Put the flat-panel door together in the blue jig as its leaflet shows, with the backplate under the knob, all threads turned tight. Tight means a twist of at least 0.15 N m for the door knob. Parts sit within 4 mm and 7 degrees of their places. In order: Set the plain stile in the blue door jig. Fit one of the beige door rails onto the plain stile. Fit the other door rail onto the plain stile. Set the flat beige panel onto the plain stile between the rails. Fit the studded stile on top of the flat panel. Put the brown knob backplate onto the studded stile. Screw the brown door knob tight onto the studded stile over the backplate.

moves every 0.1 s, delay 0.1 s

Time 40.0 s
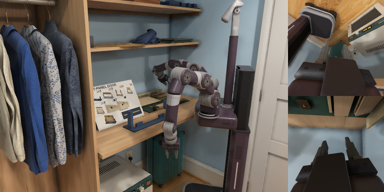C516 R559626788555571544426517565054e574567715 L538677542511595531402505520040e547556535

R494518498495508518500
R492516500496508518500
R492513501496507517500
R495507501497504511500
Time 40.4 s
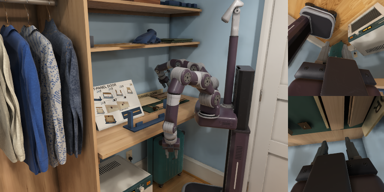C516 R556634788539586533431503572054e577567718 L538677542511595531402505520040e547556535

hold
R501499500500500501500
hold
R501502500
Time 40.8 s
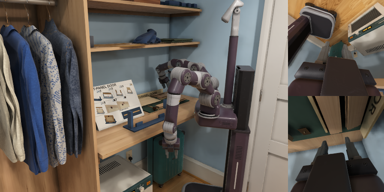C516 R555635788534589531432500574054e578567719 L538677542511595531402505520040e547556535

R502515500
R502527501
R502529501
R501524501
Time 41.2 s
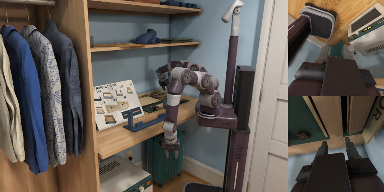C516 R555643789534589531433500574054e578570720 L538677542511595531402505520040e547556535

R501519500
R501517500
R501510500
hold
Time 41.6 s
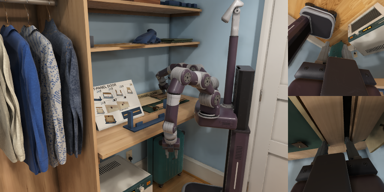C516 R555652789534589531432500574054e577575721 L538677542511595531402505520040e547556535

hold
hold
R501499499500500501460
R501499499500500501460
R501499500500500500490
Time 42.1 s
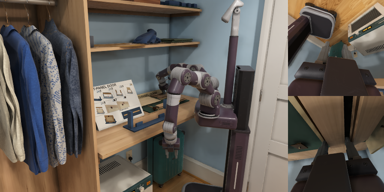C516 R555652789533589531432500574050e577575721 L538677542511595531402505520040e547556535

R501499500500500500490
R501499500500500500490
hold
hold
hold
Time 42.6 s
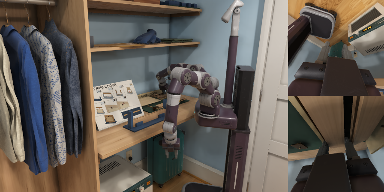C516 R555652789533589531432500574049e577575721 L538677542511595531402505520040e547556535

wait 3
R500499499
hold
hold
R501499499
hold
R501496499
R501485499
